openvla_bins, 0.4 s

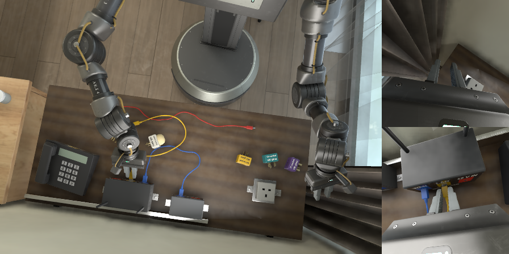R -221 175 1059, -8 70 71, -99 -13 2, 14. L 434 224 946, 18 74 65, -96 27 -4, 26. Base. Camera 1919, 0 -13 -99

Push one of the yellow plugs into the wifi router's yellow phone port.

127 131 127 126 127 129 0 128 128 128 128 128 128 60 128 128 128
